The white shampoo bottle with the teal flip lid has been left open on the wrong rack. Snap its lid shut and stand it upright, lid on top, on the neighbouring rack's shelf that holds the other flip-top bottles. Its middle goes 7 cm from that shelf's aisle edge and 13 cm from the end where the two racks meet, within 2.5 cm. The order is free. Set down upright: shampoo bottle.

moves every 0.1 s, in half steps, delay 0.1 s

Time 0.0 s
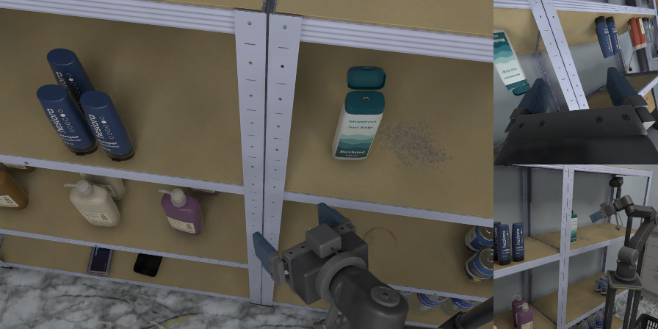C565 R512695320452552571413482454094

hold
R505500507493508507500
R510498515485520520500
R518498526475534534500
R525496536464548547500
R530496543459556553500
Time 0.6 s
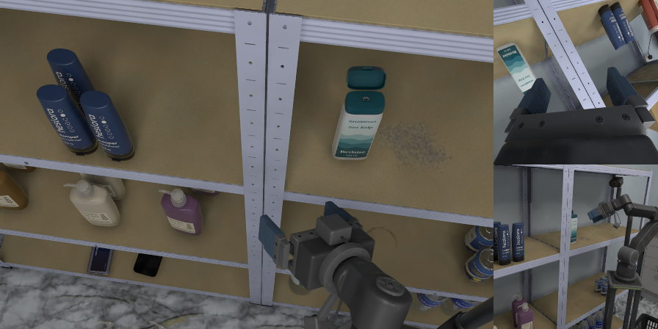C565 R515694326456554572413456480094

R531496544459560557500
R532498546460560559500
R533498548460560559500
R534498549463562559500
R534498549464562561500
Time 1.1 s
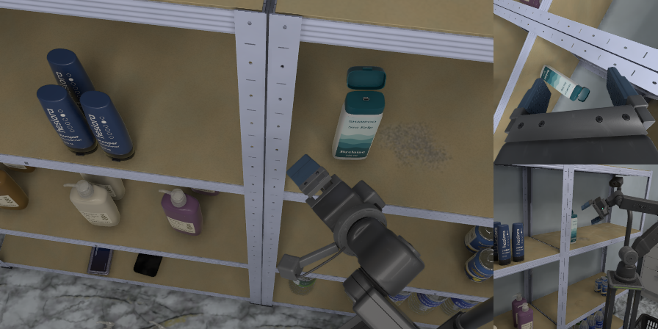C565 R524694338466559573456421544094

R537500550464560561500
R537500550464560561500
R538498552466560563500
R538498552467560562500
R541500552467560562500
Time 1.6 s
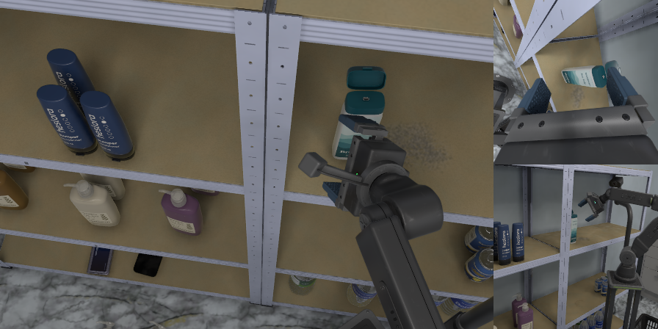C565 R534693352470564571535438571094

R541500552467560564500
R541500552467556562500
R540500548469552558500
R533500538477542548500
R523500526484530533500
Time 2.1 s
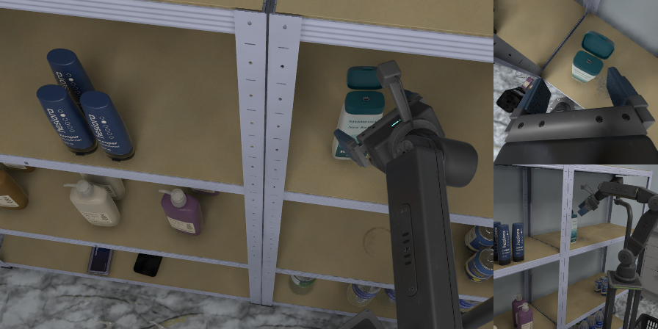C565 R544693364468567567586491550094

R513500515491516518500
hold
hold
R498500504
R493498522500494500500
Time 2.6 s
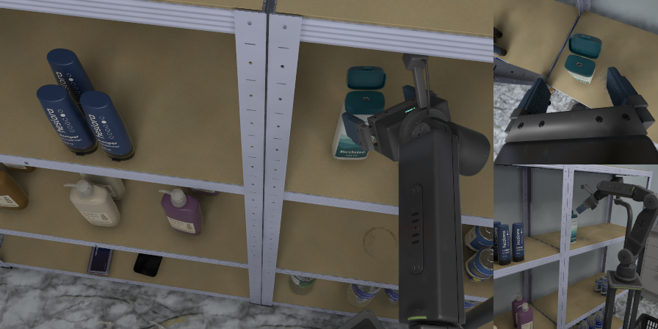C565 R546693366467567567590500544094

R491496543500490500500
R487496562499486498500
R484502572500482500500
R482518569500484500500
R481532557500488500500
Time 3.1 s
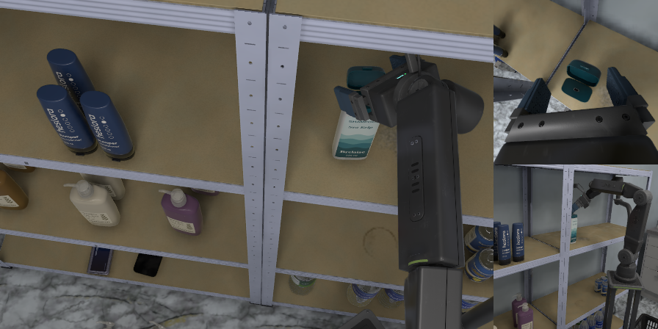C565 R542694382459567562584500555094

R480532538502492499500
R483524521503496501500
R483516504500498500500
R484508491
R490494482
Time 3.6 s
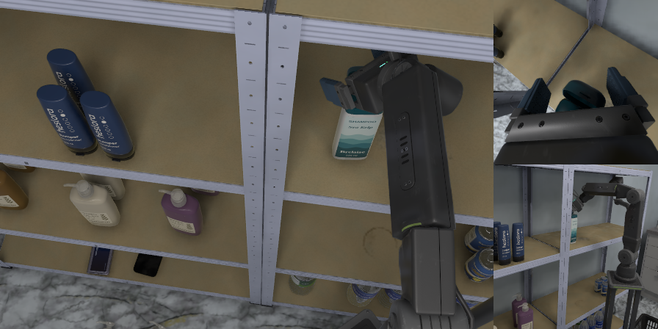C565 R538700387457567560581500558094

R496484481
R499476481
R497474482
R499474484
R499474484
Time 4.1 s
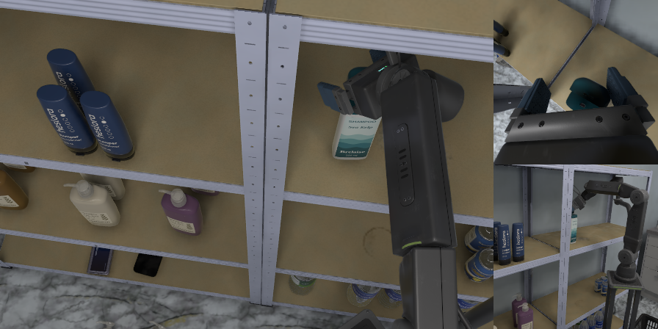C565 R537694382457567560581500558094

R497476482
R496478481
R496482476
R496486473
R493494473
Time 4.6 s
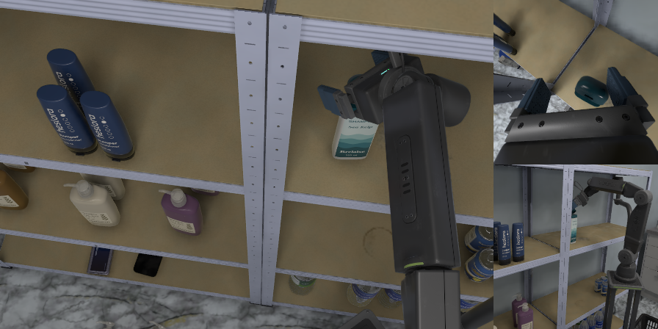C565 R536689376457567560581500558094

R491500472
R488502472
R487506475
R489514484
R491524494
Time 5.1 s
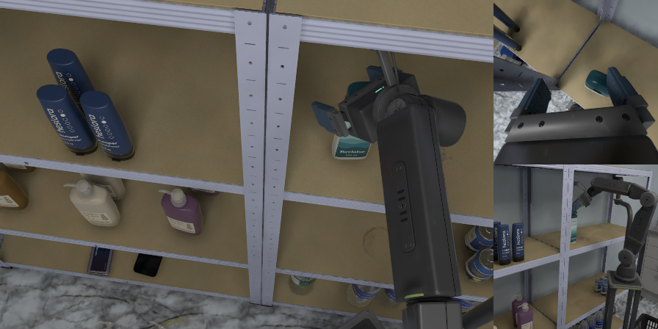C565 R533690370457567561581500558094

R494534499
R496546501
R496546501
R494544499
hold
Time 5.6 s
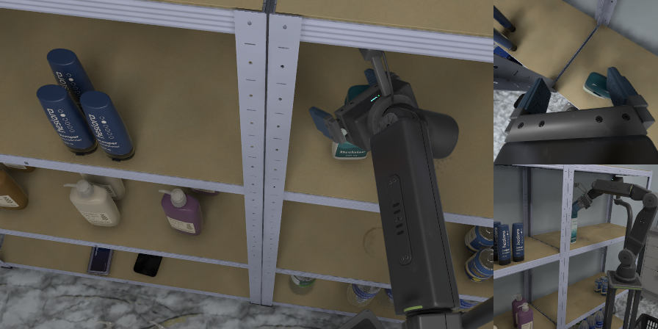C565 R533691370459564565581493558094

hold
hold
R494522499
R497504499
R500494500
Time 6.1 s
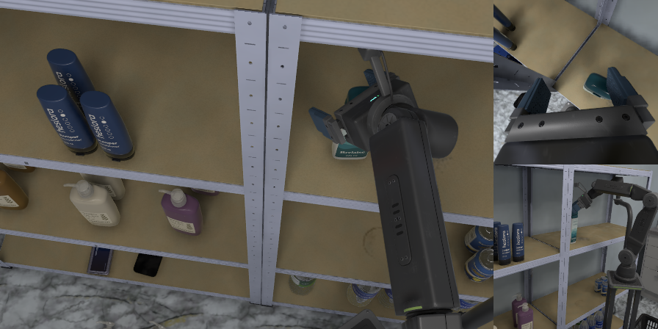C565 R533690370459566563581495558094

R500488500
R499490498
R499498498
R497512499
R498528501
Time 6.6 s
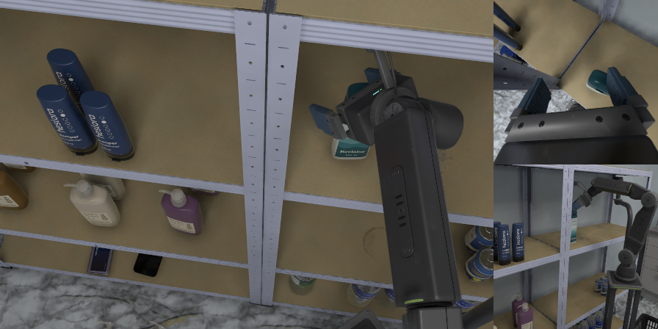C565 R533690369457567560581500558094

R496556501
R493586500
R491588497
R501500502500500500500
R499498503497500502500
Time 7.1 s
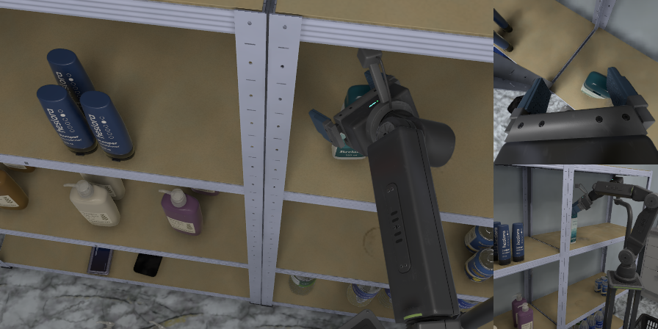C565 R533692369461563568581488557094

hold
hold
hold
R500500500497500502500
R503488501487500506500
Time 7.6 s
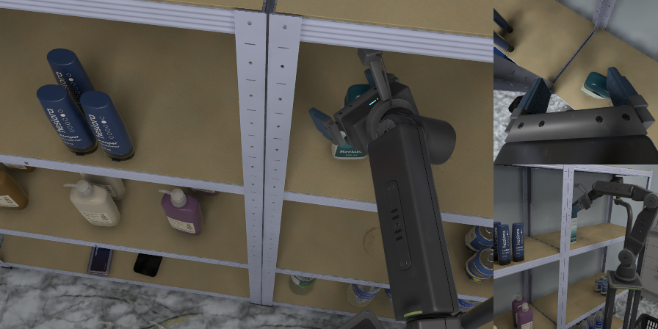C565 R533691370460562567581490557094

R507476503481500511500
R519478506485514510500
R533490509493532505500
R541504513499546503500
R541518518504552502500
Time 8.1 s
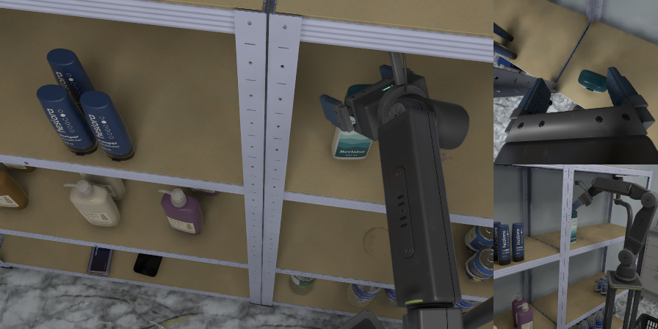C565 R539688372469566568592501540094

R530538518504550499500
R514554520504546499490
R504566519503538501500
R500570517503532501500
R498562511503520501500
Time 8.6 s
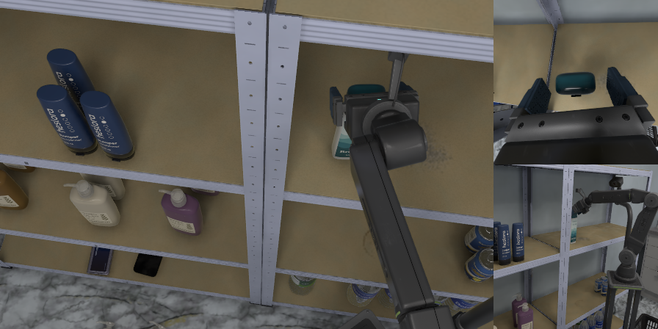C565 R544703377498564577600500502089

R499548506501510502500
R501526502
hold
R500500500
hold
R500500500500500500495
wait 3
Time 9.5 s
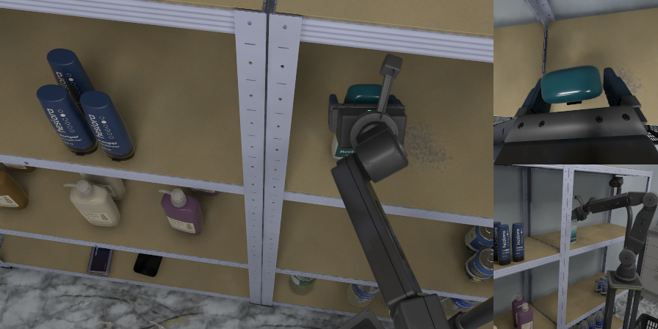C565 R543710378501564577600501498084

hold
R500500500500500500495
hold
R500500500500500500495
hold
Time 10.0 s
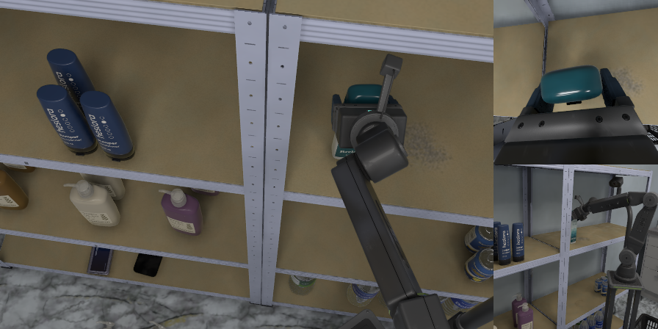C565 R543710378501564577600501498070

R500500500500500500495
hold
R500500500500500500495
hold
hold
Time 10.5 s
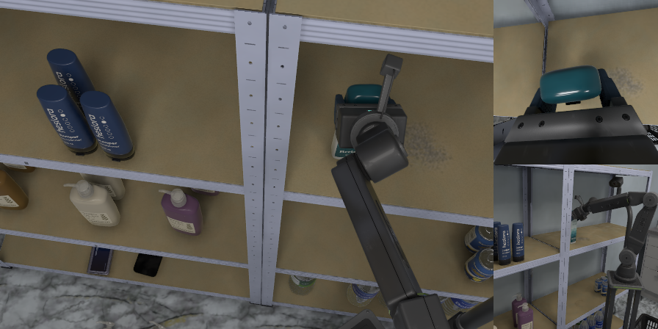C565 R543710378501564577600501498065

R500498500
R500486500
R500472500
R500466500
R500472500
R500482500
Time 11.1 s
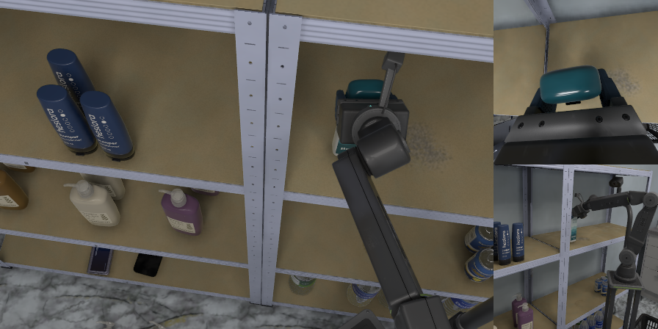C565 R543705378501564577600501498065

hold
hold
hold
R494496477
R486496451
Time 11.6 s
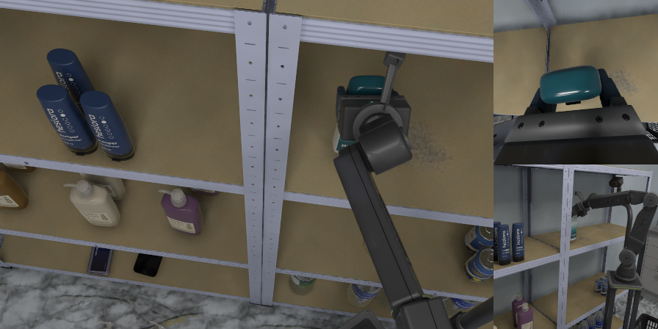C565 R543704378501564577600501498065

R476494427
R470494411500496500500
R461494405500494500500
R452496406500494500500
R443496418501494502500
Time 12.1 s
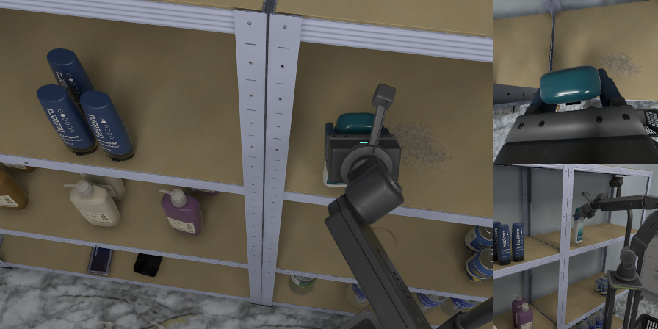C565 R535702356499564577600501500065

R432496433501492502500
R413498455
R403498475
R396498489500500500500
R391498497500504500500
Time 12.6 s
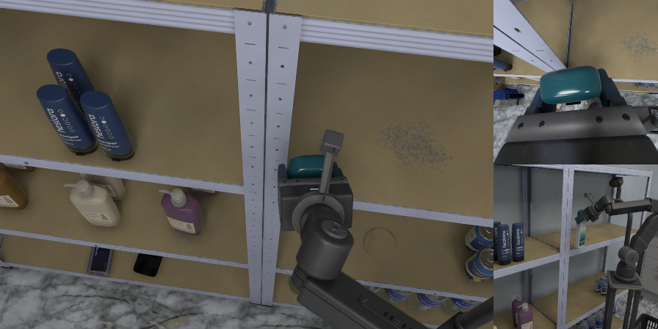C565 R514702343496564577600501504065

R390500503500506500500
R394500508500506500500
R396502518500508500500
R401502529501510502500
R415504546501510502500
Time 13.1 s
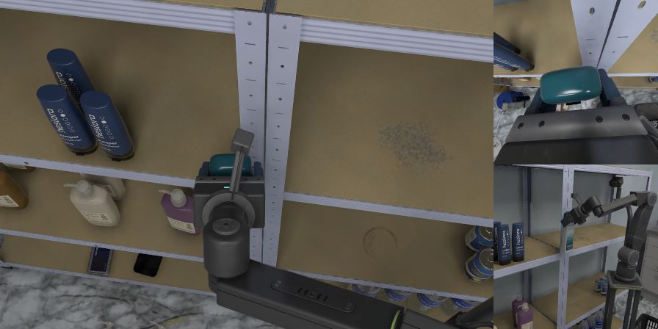C565 R486702346502564577600501497065

R431502565500510500500
R451502585500508500500
R472502597500508500500
R490504602502508499500
R501504599502506499500
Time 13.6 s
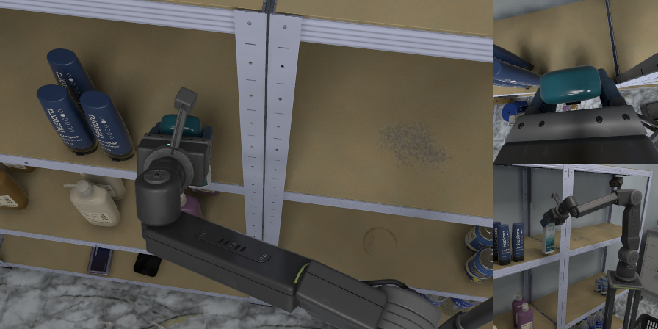C565 R472703367508564577599501488065

R506504579500504500500
R506508554
R503514529
R504520512
R503520501
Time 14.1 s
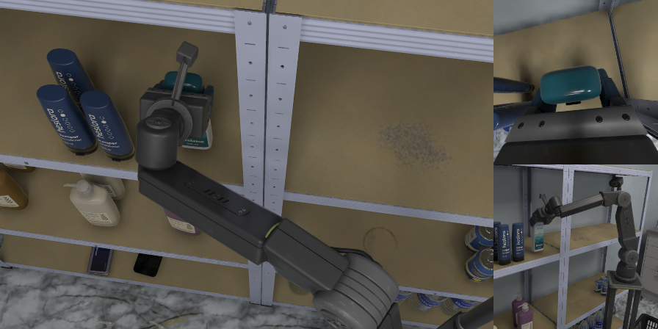C565 R472707382510564576599501486065

R502516499
R500508500500502500500
hold
R502500499500500500500
hold
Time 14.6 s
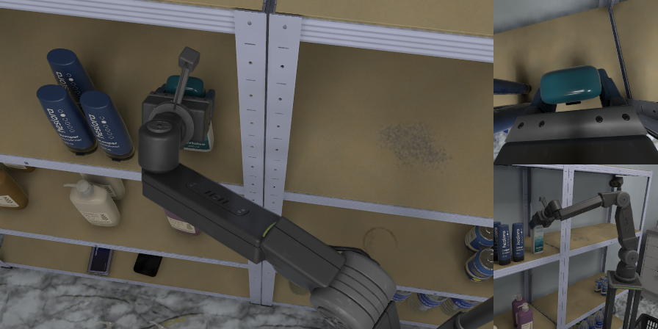C565 R472710382511564576599501485065

R500502500500500500522
hold
hold
hold
hold
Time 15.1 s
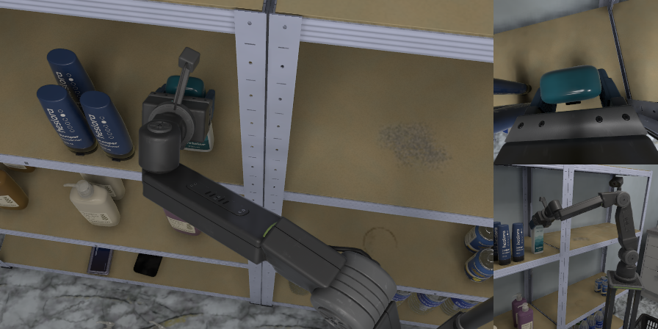C565 R472710382511564576599501485069

hold
hold
hold
R501498497500500500507
R498492480
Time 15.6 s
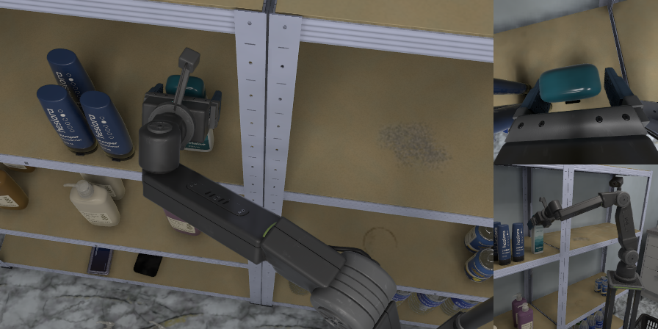C565 R472710382511564576599501485091

R494484460
R490476436
R490470422
R491468416
R491470424
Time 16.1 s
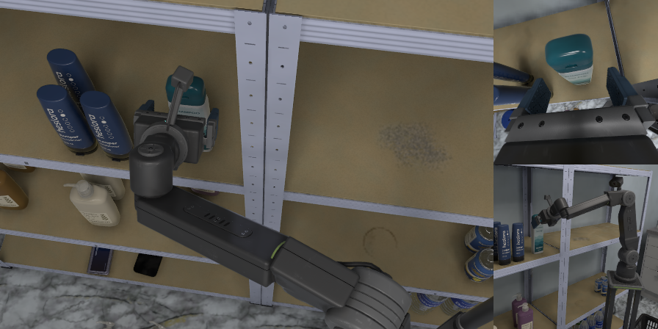C565 R470704367511563577599501485094

R492478442
R494486463
R497494482
hold
R500500500
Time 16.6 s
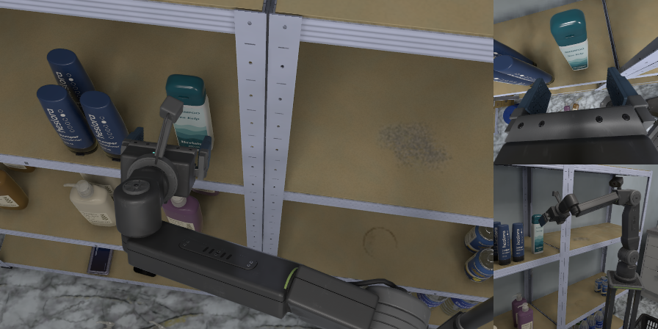C565 R469700356511564576599501485094

hold
hold
hold
hold
hold
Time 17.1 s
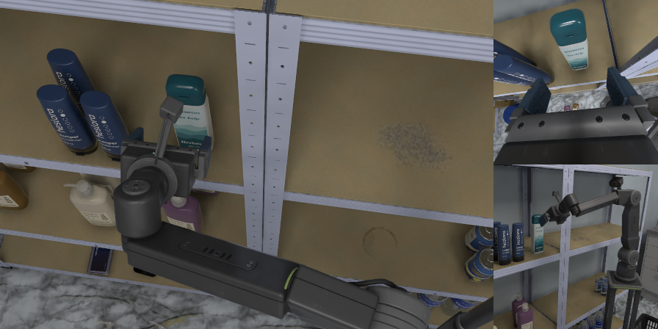C565 R469700356511564576599501485094

hold
hold
hold
hold
hold
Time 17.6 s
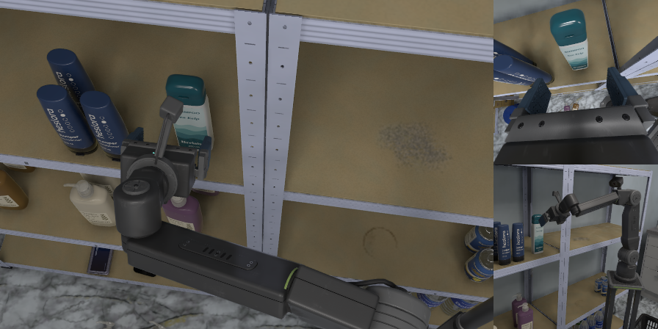C565 R469700356511564576599501485094

done
